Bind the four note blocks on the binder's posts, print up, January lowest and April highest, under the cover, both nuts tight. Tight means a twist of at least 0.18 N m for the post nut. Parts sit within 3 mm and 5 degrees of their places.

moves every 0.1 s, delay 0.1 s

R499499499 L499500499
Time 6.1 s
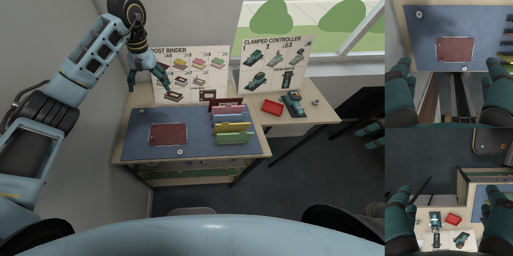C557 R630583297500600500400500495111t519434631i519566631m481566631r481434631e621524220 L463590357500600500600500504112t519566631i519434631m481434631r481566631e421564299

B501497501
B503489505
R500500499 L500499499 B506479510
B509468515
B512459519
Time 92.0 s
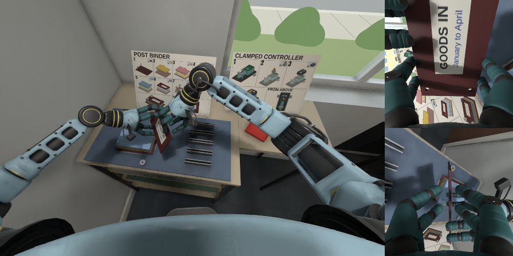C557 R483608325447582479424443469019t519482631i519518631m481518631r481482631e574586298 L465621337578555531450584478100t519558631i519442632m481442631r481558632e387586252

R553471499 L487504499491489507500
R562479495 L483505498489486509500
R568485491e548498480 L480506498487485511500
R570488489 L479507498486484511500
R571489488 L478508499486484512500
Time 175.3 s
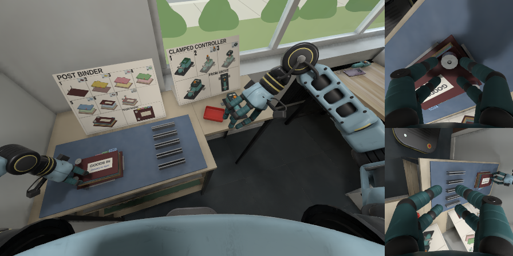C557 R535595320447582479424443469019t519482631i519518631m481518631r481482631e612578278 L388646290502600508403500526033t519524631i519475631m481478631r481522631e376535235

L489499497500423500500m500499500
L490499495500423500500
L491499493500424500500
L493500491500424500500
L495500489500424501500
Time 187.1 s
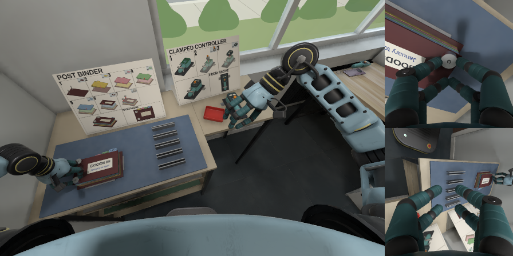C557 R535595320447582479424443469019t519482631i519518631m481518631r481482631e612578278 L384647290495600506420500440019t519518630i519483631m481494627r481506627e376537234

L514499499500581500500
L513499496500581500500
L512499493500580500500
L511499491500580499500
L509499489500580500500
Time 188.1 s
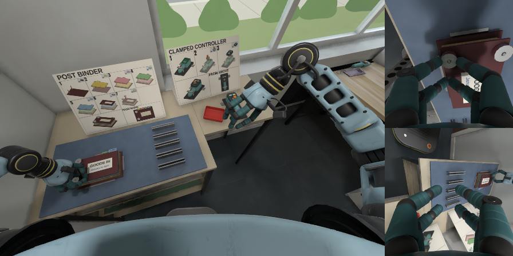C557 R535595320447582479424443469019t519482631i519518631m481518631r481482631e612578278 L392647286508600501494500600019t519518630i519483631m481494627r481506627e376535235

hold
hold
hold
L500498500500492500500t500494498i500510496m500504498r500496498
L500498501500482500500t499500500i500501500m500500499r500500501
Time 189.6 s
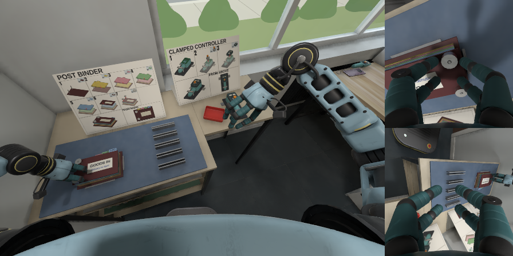C557 R535595320447582479424443469019t519482631i519518631m481518631r481482631e612578278 L387647290500600508400500493032t519524631i519476631m481478631r481522631e376536235

L490499493500422500500m500499500
L492500491500422500500
L494500490500423500500
L496499489500423500500
L498499488500423501500
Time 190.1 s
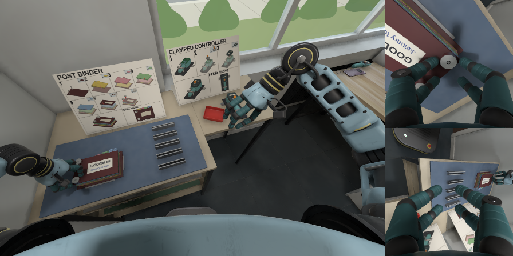C557 R535595320447582479424443469019t519482631i519518631m481518631r481482631e612578279 L383647287493600503468500405032t519524631i519476631m481477631r481523631e376536234

L501499487500422501500
L504500487500422501500
L506499489500422500500
L507499490500423500500
L509499492500423500500
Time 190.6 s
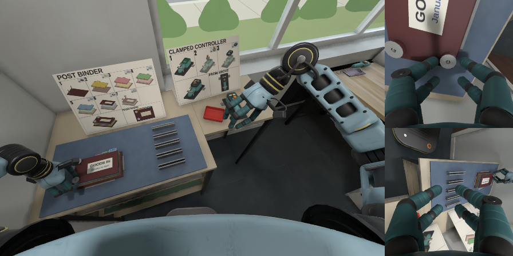C557 R535595320447582479424443469019t519482631i519518631m481518631r481482631e612578279 L384646283494600494567500426032t519524631i519476631m481477631r481523631e376537233

L511500493500423500500
L512500496500422500500
L512499498500422500500
L512499500500422500500
L511500503500423500500
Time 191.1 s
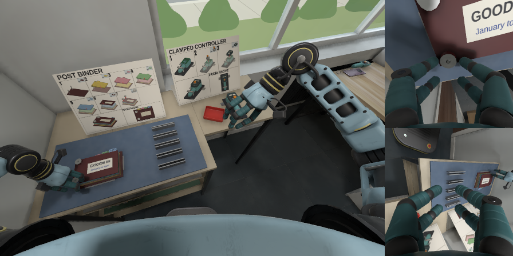C557 R535595320447582479424443469019t519482631i519518631m481518631r481482631e612578279 L388646281501600492599500513032t519524631i519476631m481477631r481523631e376537233

L510501504500427500500
L507501504500446500500
hold
hold
hold
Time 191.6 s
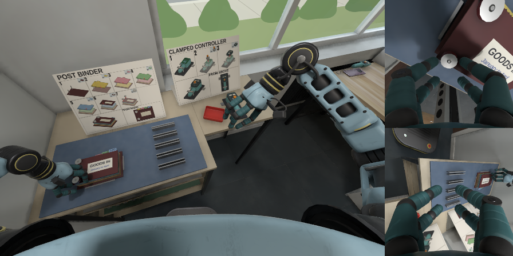C557 R535595320447582479424443469019t519482631i519518631m481518631r481482631e612578279 L391647283507600495561500579032t519524631i519476631m481477631r481523631e376538233

hold
hold
L501499499500502500500t500496500i500506499m500505500r500496500
L500499499500505500500
L500499499500507500500t500496500i500505500m500505500
L499499498500510500500t500496500i500504500m500505500r500496500
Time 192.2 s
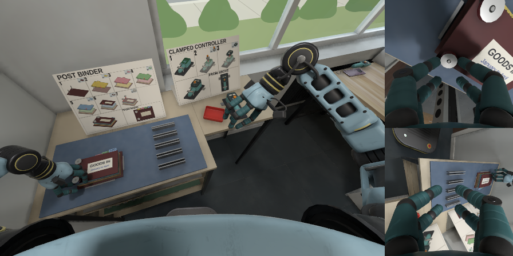C557 R535595320447582479424443469019t519482631i519518631m481518631r481482631e612578279 L391647283507600495562500578024t519520631i519480631m481480631r481520631e376538233

L499499497500519500500t500496500i500499500m500504500r500496500
L497500496500531500500t500501500r500496500
L495500495500548500500t500496499i500508498m500506498r500495499
L492500494500562500500t500492497i500517495m500512495r500489496
L490499496500571500500t500487495i500521492m500517492r500484493
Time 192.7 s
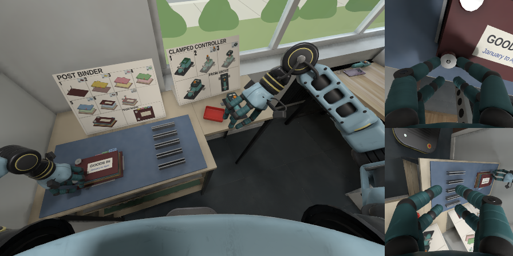C557 R535595320447582479424443469019t519482631i519518631m481518631r481482631e612578279 L389647282504600492592500540021t519518631i519481631m481489629r481513630e376538233

L489499498500575500500r500487494
L489499501500577500500t500486495i500521492m500509496r500491496
L490499503500577500500
L491499505500577500500
L492499507501577500500
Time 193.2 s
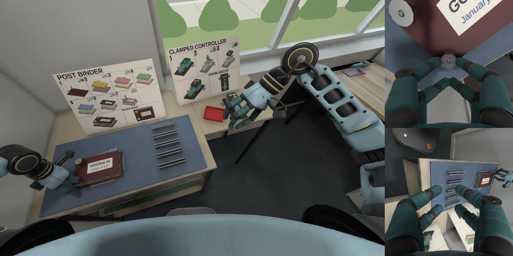C557 R535595320447582479424443469019t519482631i519518631m481518631r481482631e612578279 L385647282496600492587500450020t519517630i519482631m481495627r481507627e376537234

L494499509500577500500
L497499510500577500500
L499499511500577500500
L502499511500577500500
L505499510500577500500
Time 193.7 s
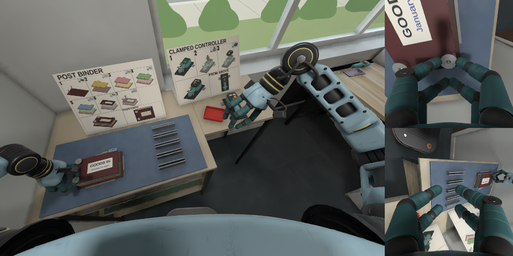C557 R535595320447582479424443469019t519482631i519518631m481518631r481482631e612578279 L382647286492600501488500401020t519517630i519482631m481495627r481507627e376536234

L507499509500573500500
L506499506500554500500
hold
L503499500
L502499499500504500500
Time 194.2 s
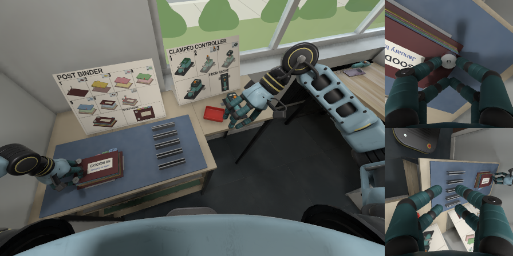C557 R535595320447582479424443469019t519482631i519518631m481518631r481482631e612578278 L384647289494600506428500430020t519518631i519482631m481495627r481507627e376536235

hold
hold
hold
L501498498500492500500t500493498i500511496m500504498r500496498
L500497497500482500500t500499500i500499500m500501500r500501500
L498497494500462500500t500502500i500498500m500498500r500502500
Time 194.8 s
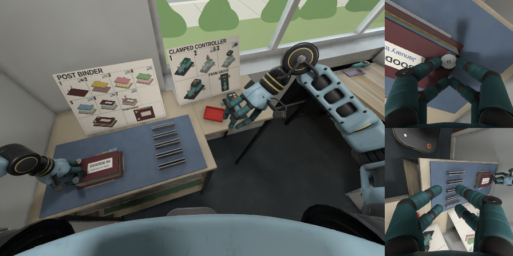C557 R535595320447582479424443469019t519482631i519518631m481518631r481482631e612578278 L384647289494600505432500426021t519518631i519481631m481495627r481508628e376536235

L497498491500444500500t500504500i500496500m500496500r500504500
L497499489500430500500t500506500i500495500m500489502r500509502
L499500488500424500500i500496500m500487503r500511502
L501499487500422501500t500502500i500498500m500488503r500510503
L503499488500422501500m500491502r500507502
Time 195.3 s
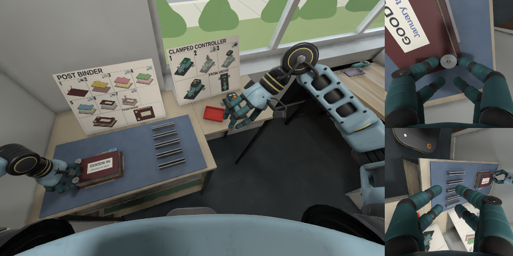C557 R535595320447582479424443469019t519482631i519518631m481518631r481482631e612578279 L382647286492600500504500400032t519524631i519476631m481484629r481517629e376536234

L506499488500422500500t500499500r500505501
L508500490500422500500
L510500491500421500500m500498501
L511500494500421500500
L512500496500421500500
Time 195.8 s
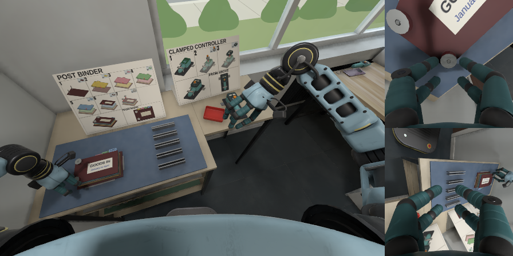C557 R535595320447582479424443469019t519482631i519518631m481518631r481482631e612578279 L385647282497600493590500456031t519523631i519476631m481477631r481523631e376537233

L512502499500426500500
L509502500500446500500
L506501500500469500500
hold
hold
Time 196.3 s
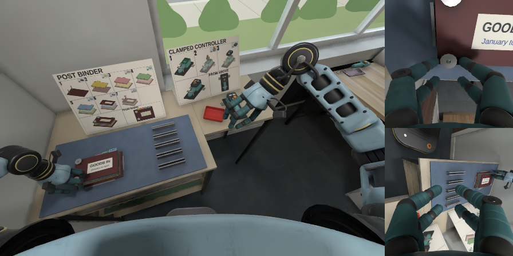C557 R535595320447582479424443469019t519482631i519518631m481518631r481482631e611578279 L388647281503600492594500533031t518523631i519476631m481477631r481523631e376538233

hold
hold
Lt500489501i500512500m500511500r500489501
Lt500494498i500511497m500511497r500491498
Lt500484494i500525490m500525490r500477491
Lt500479488i500535479m500532480r500469481
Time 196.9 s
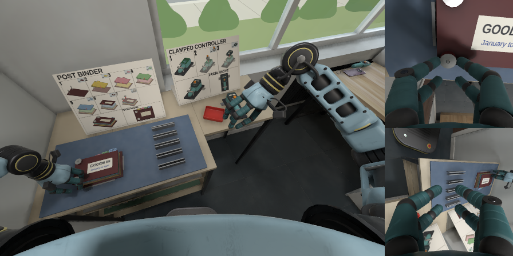C557 R535595320447582479424443469019t519482631i519518631m481518631r481482631e611578279 L388647282503600492594500535021t518518631i519481631m481485630r481515630e376538233

Lt500477488i500537477m500529481r500471481
Lt500475488i500538477m500524485r500476485
Lm500523485
hold
Lr500476484
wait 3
L498499498500516500500
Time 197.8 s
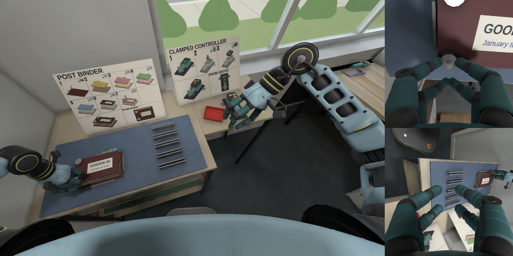C557 R535595320447582479424443469019t519482631i519518631m481518631r481482631e612578279 L389647281503600492594500535018t518516629i519483630m481496626r481506626e376538233

L496499498500531500500
L494499498500544500500
L493499499500549500500
L493499500500551500500
L493499501500551500500e500502499
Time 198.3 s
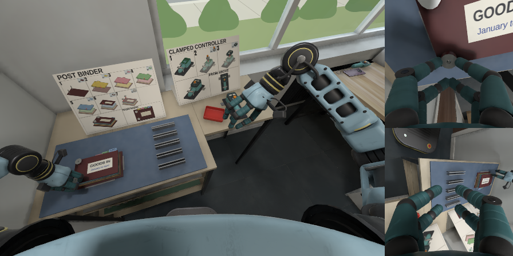C557 R535595320447582479424443469019t519482631i519518631m481518631r481482631e612578279 L387647281499600491600500496018t519516629i519483630m481496626r481506626e376538234

L494499503500551500500
L495499504500551500500
L495499504500551500500
L496499505500551499500
L497499506500551499500
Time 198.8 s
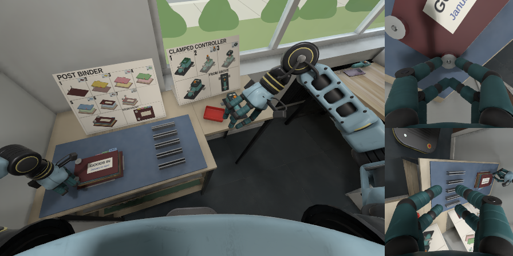C557 R535595320447582479424443469019t519482631i519518631m481518631r481482631e612578279 L384647283494600494574501433017t519516630i519483630m481496626r481506626e376537233

L499499506500549500500
L500499504500536500500
hold
hold
hold
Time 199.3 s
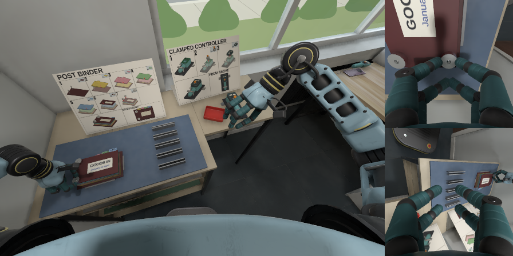C557 R535595320447582479424443469019t519482631i519518631m481518631r481482631e612578279 L382647285492600498525500403017t519516630i519483630m481496626r481506626e376537234

hold
hold
L503499500500503500500
L503499500500505500500
L503499500500505500500
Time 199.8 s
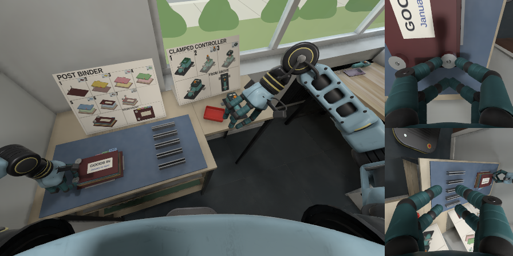C557 R535595320447582479424443469019t519482631i519518631m481518631r481482631e612578279 L382647285491600499521501402017t519516630i519483630m481496626r481506626e376537234

hold
hold
hold
L502499500499504499500
L502499500499507500500
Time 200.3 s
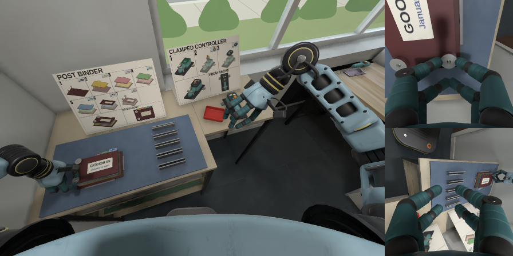C557 R535595320447582479424443469019t519482631i519518631m481518631r481482631e612578279 L382647285491600499518501402017t519516630i519483630m481496626r481506626e376537234

L502499500500507500500
hold
hold
hold
hold
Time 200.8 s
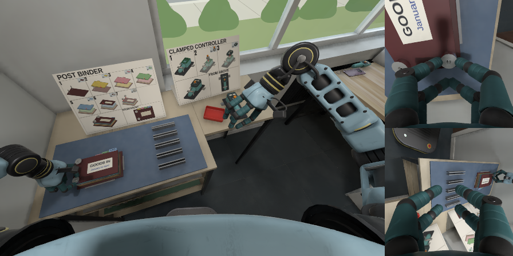C557 R535595320447582479424443469019t519482631i519518631m481518631r481482631e612578279 L382647285491600500512501401017t519516630i519483630m481496626r481506626e376537234

L502499500499504499500
L502499500499507500500
L502499500499507500500t500476489i500538476
hold
hold
hold
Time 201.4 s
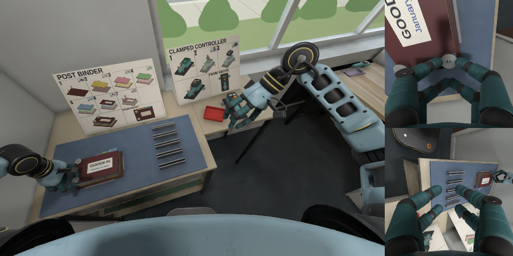C557 R535595320447582479424443469019t519482631i519518631m481518631r481482631e612578279 L382647286491600499505500400017t519516630i519483630m481496626r481506626e376537234

hold
L503499500500508500500
L503499501500515500500
L503499501500515499500
hold
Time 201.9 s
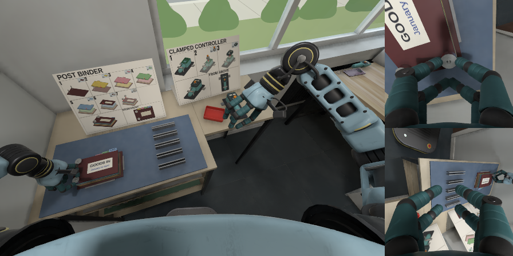C557 R535595320447582479424443469019t519482631i519518631m481518631r481482631e612578279 L382647286491600501493500400017t519517630i519483630m481496626r481506626e376537234

hold
hold
hold
hold
L502499500500509500500
L503499501500516500500
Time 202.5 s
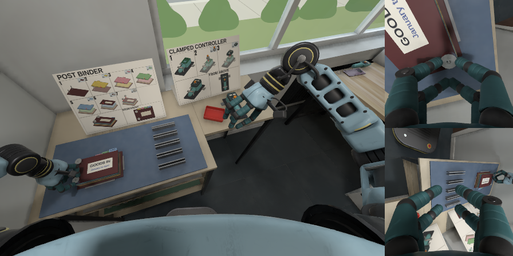C557 R535595320447582479424443469019t519482631i519518631m481518631r481482631e612578279 L382647286492600501489500401017t519517630i519483630m481496626r481506626e376537234

L503499501500516500500
hold
hold
hold
Li501538476
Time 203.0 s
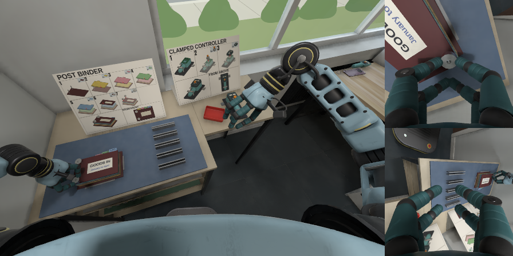C557 R535595320447582479424443469019t519482631i519518631m481518631r481482631e612578279 L382647287492600502474500403017t519517630i519483630m481496626r481506626e376537234

Li501538476
L502499499500504500500i501538476
L503499500500511500500i501538476
L503499500500514500500i502538476
L503499500500511500500i502538476
Li502538476
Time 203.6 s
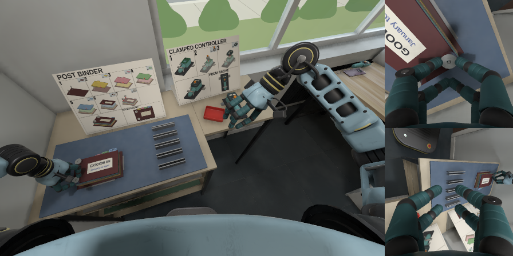C557 R535595320447582479424443469019t519482631i519518631m481518631r481482631e612578278 L383647288492600503463500407017t519517630i519483630m481496626r481506626e376536234

Li502538476
Li502538476
Li502538475
L502499499500501500500i502538475
L503499499500507500500i502538475
L503499500500513500500i502538476
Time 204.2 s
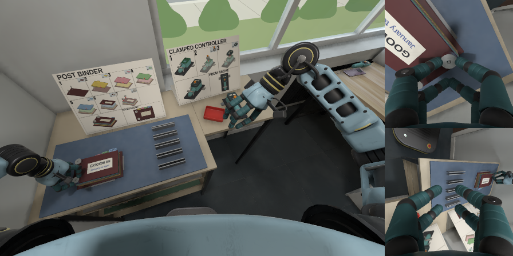C557 R535595320447582479424443469019t519482631i519518631m481518631r481482631e612578278 L383647288492600504460500408017t519517630i519483630m481496626r481506626e376536234

L503499500500513500500i502538475
Li502538475
Li502538475
Li502538475
Li502538475
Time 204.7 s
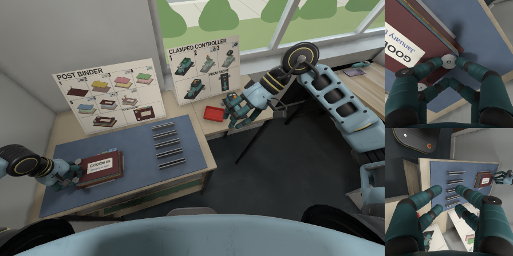C557 R535595320447582479424443469019t519482631i519518631m481518631r481482631e612578278 L383647288493600505450500414017t519517630i519483630m481496626r481506626e376536234

Li502538475
L502499499499503500500i502538475
L503499500499509500500i502538475
L503499500500511500500i503538475
L503499499500509500500i503538475
Lt499476488i503538476
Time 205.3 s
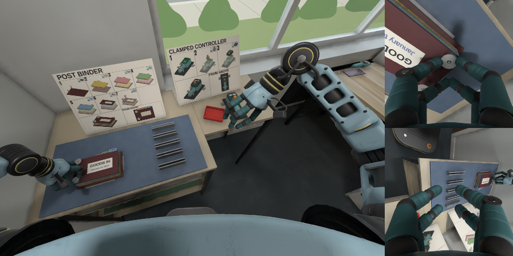C557 R535595320447582479424443469019t519482631i519518631m481518631r481482631e612578278 L383647289493600505443500418017t519517630i519483630m481496626r481506626e376536234

Li503538475
Li503538475
Li503538475
L502499498500501500500i503538475
L503499499500508500500i503538475
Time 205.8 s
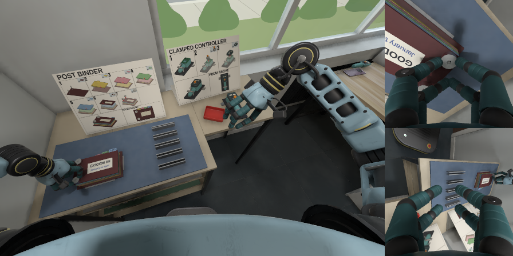C557 R535595320447582479424443469019t519482631i519518631m481518631r481482631e612578278 L383647289493600505440500420017t519517630i519483630m481496626r481506626e376536234

L503499500500514500500i503538475
L503499500500514500500i503538475
Li503538475
Li503538475
Li503538475
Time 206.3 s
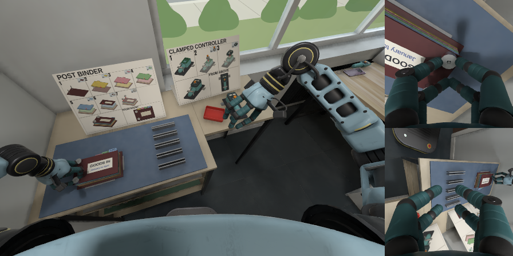C557 R535595320447582479424443469019t519482631i519518631m481518631r481482631e612578278 L384647289494600506430500428017t519517630i519483630m481496626r481506626e376536234

Li503538475
Li503538475
L502499499500505500500i503538475
L503499499500512500500i503538475
L503499500500515500500i503538475
Li503538475
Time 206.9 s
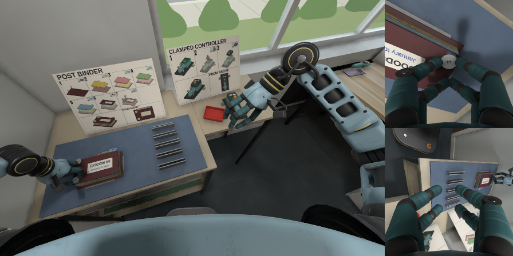C557 R535595320447582479424443469019t519482631i519518631m481518631r481482631e612578278 L384647289495600507424501435017t519517630i519483630m481496626r481506626e376536234

Li503538475
Li503538475
Li503538475
Li503538475
L502499498500502500500i503538475
L503499499500508500500i503538475
L503499499500513500500i503538475
